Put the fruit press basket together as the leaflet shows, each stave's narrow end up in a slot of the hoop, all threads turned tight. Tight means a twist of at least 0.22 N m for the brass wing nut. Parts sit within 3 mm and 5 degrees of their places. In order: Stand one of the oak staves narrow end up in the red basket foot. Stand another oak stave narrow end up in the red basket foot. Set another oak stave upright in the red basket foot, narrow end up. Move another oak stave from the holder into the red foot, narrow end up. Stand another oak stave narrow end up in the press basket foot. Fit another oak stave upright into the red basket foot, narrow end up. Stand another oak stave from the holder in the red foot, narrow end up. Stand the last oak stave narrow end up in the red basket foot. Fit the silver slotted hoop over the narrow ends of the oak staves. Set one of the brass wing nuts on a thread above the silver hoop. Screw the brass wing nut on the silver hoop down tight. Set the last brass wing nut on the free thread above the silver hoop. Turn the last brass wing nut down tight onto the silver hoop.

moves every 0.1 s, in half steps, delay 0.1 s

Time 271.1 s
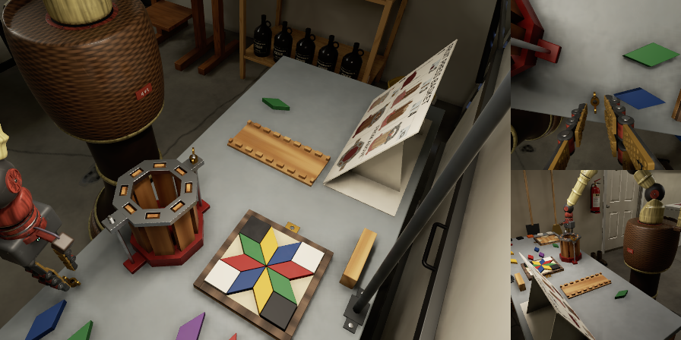C549 R408667325500600500469500405028e398515389

R500528504
R498524504
R498516502
R500510502
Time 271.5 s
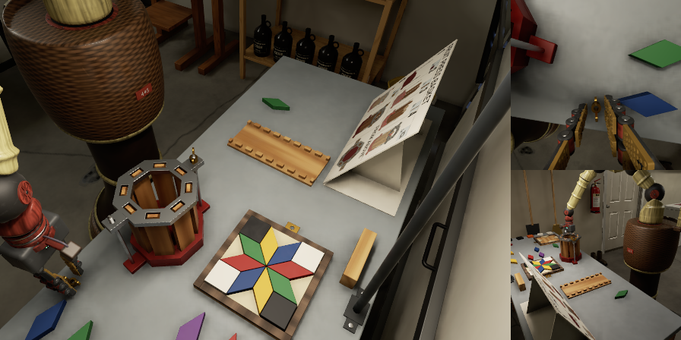C549 R408673325500600500469500405028e399519387

hold
hold
R500498504500502500472
hold
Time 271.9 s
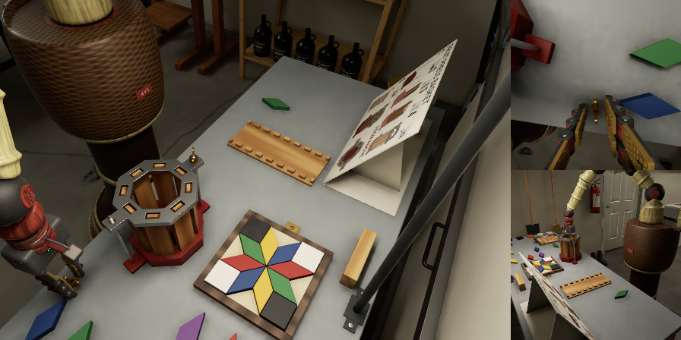C549 R408674325500600500469500405028e399520387

hold
hold
hold
hold
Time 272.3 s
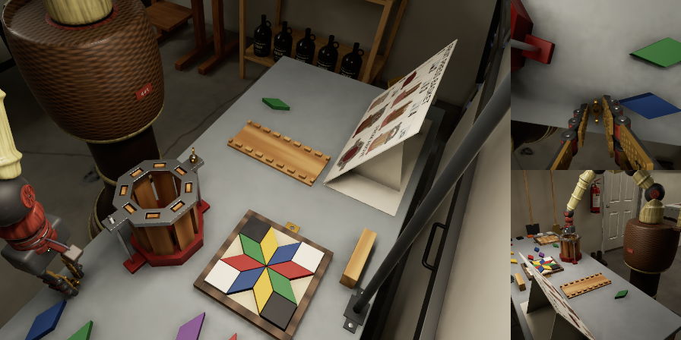C549 R408674325500600500468500405018e399520387

hold
hold
hold
hold
R498488502
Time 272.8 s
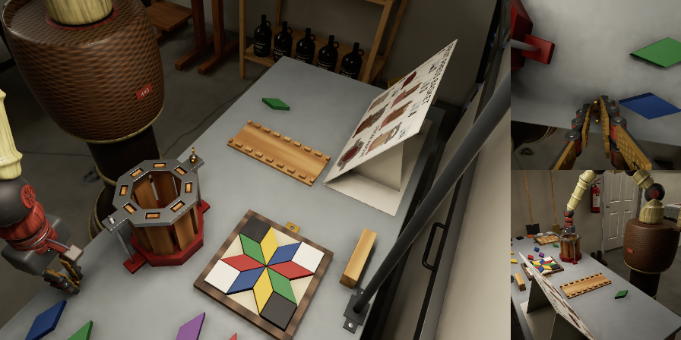C549 R408675325500600500468500405014e399520387

R498476502
R500456502500498500500
R500444504500496500500
R502438502500482500500
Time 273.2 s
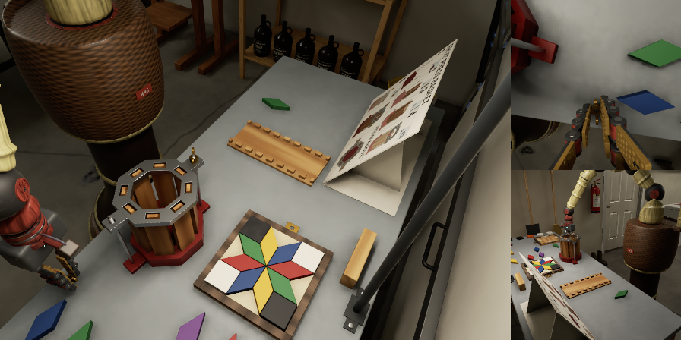C549 R408667325500600500469500405014e398515389

R504444504500464500500
R508452506500442500500
R510458506500424500500
R512460506502414500500
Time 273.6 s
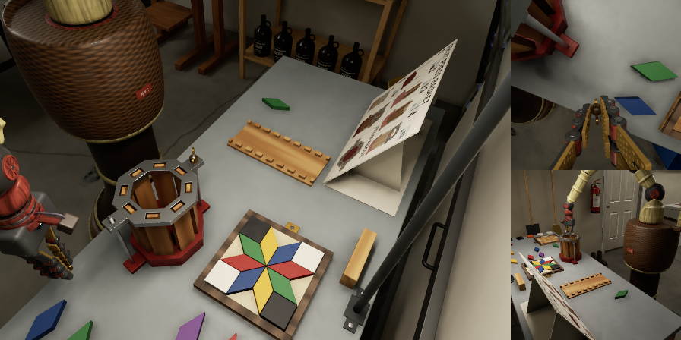C549 R409659325500600500500500400014e398509392

R512462506502412500500
R512462506500412500500
R512462508500412500500
R512460506500412500500
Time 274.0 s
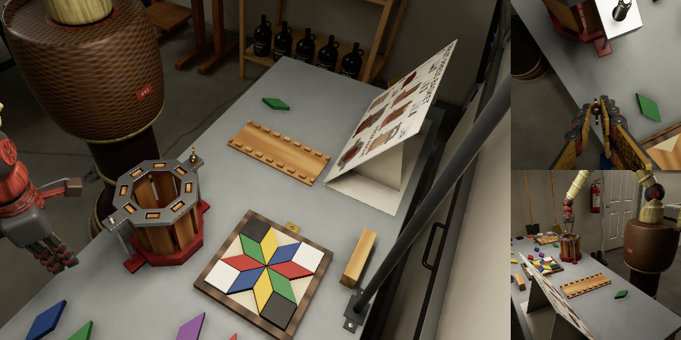C549 R411652326500600500559500419014e399504395

R510464508500412500500
R510464506500412500500
R510464508500412500500
R510462506500412500500
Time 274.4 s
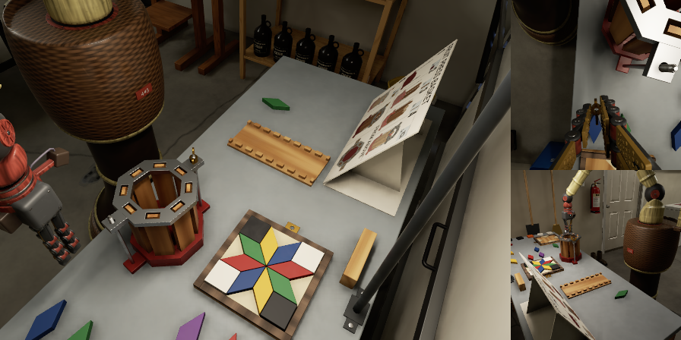C549 R414644327500600500597500477014e400498399

R512462506500412500500
R512462506500412500500
R512462506500412500500
R510462508500412500500
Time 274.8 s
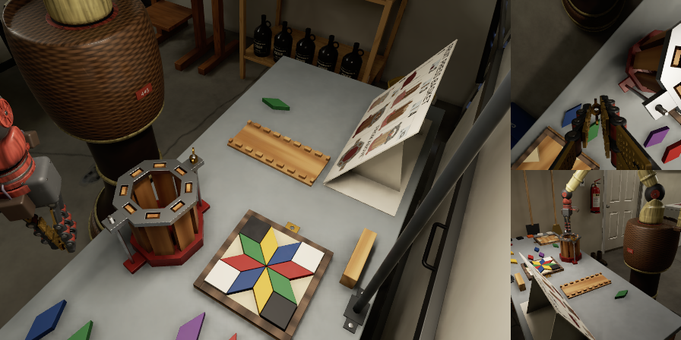C549 R416636328500600500592500539014e401494403

R510462508500412500500
R510460506500412500500
R512462506500412500500
R512464506500412500500
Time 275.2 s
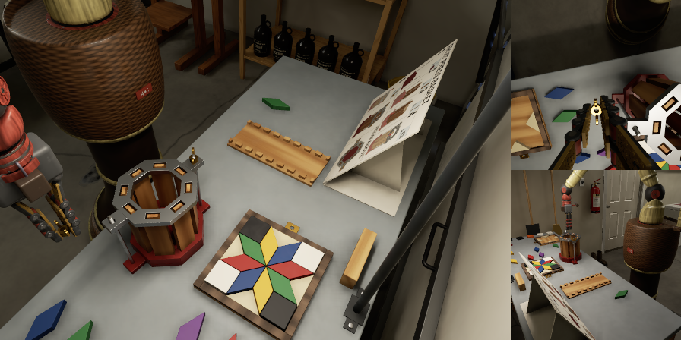C549 R419629329500600500551500586014e402490406

R512464506500412500500
R512464508500412500500
R512466508500412500500
R516470509500412500500
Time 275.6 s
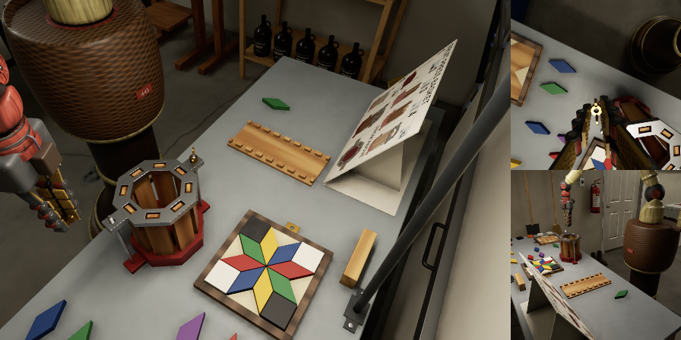C549 R421623330500600500490500599014e402486409

R520478511500412500500
R526492513500412500500
R529500515500412500500
R531504515500412500500
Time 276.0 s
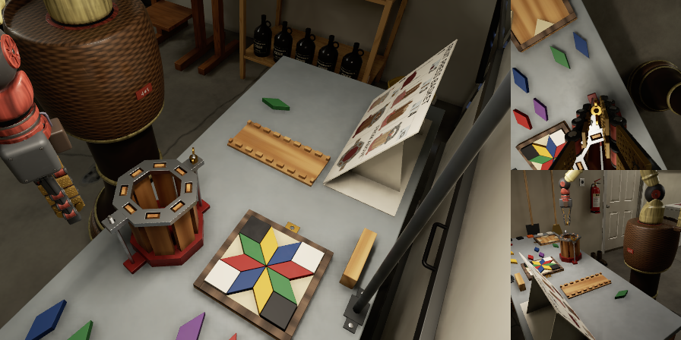C549 R426621332499600501433499574014e405485411

R531504515500412498500
R529504515500414498500
R528504513500418498500
R526502513500430500500
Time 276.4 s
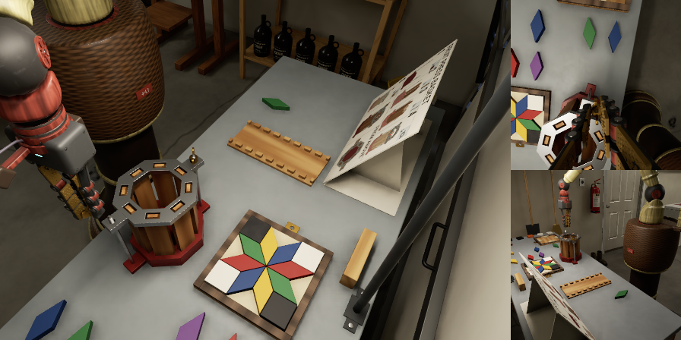C549 R433622335500600501402500522014e408486412

R522502511500444500500
R514500509500462498500
R506498506500478498500
R502496504500490500500
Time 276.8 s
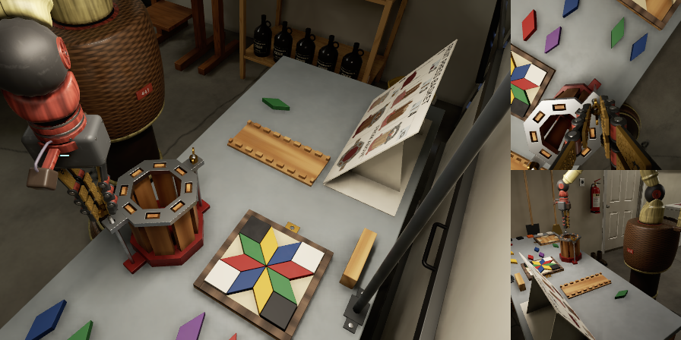C549 R436623336500600501400500491014e409486412

R500496504
hold
hold
R500498504
R500500502
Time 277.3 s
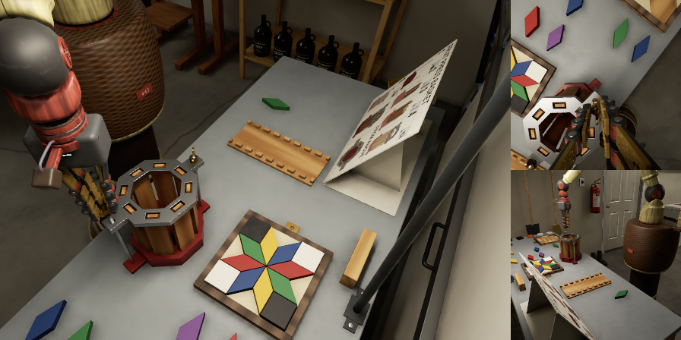C549 R436623336500600501401500490014e410486412

R500504502
R502508502498500498500
R502510502
R500512502
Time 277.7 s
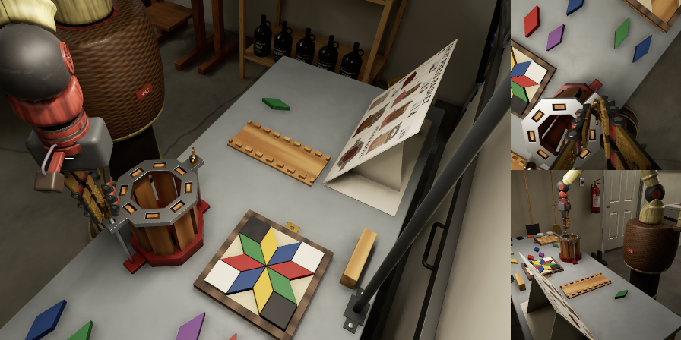C549 R437626336500600501401500490014e410487411

R500512502
R500514504
R500512504
R500512504
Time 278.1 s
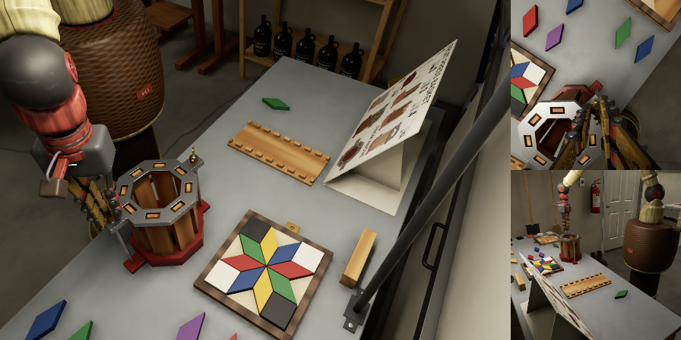C549 R437629335500600500401500490014e410489410

R500508504
R500504506500504500500
R500502504500528500500
R500502504500560500500
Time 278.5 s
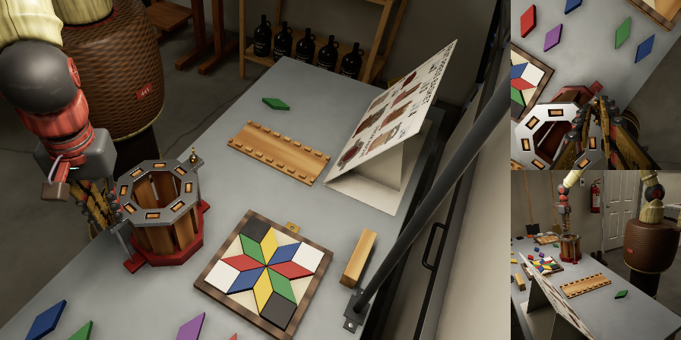C549 R437630335500600500400500497014e411490409

R500502504502588500500
R500502504500606500500
R500502504500614500500
R498502504500616498500
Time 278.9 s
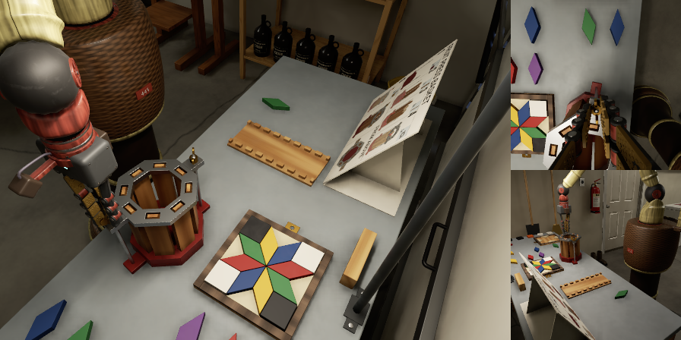C549 R437630335500600499422500562014e411490409

R498502504500616498500
R498502504500616500500
R498502506500616500500
R498502506500616500500
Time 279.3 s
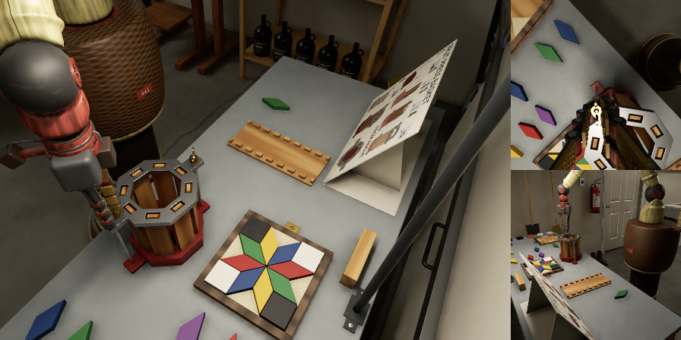C549 R437630335500600499492501600014e411490409

R498502506502616500500
R498502506502616500500
R498502506500616500500
R498502506500616500500
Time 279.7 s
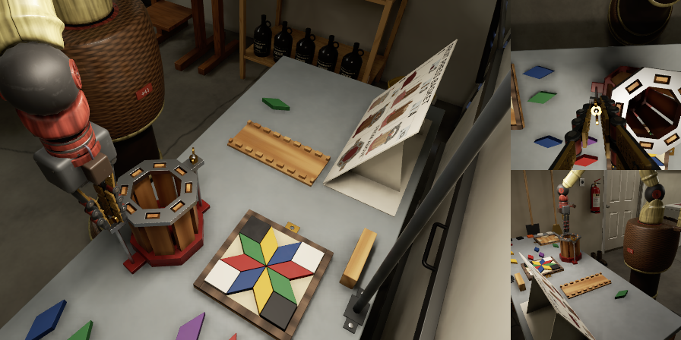C549 R437630335499600500567501574014e411490409

R500502506500616500500
R500502506500616500500
R500502506500616500500
R500502506500616498500
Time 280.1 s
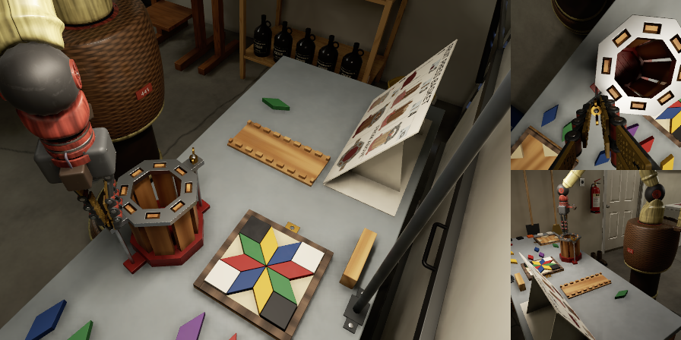C549 R436630335499600500599501511014e411490409

R500502506500616500500
R500502506500616500500
R500502506500616500500
R500500506500618500500
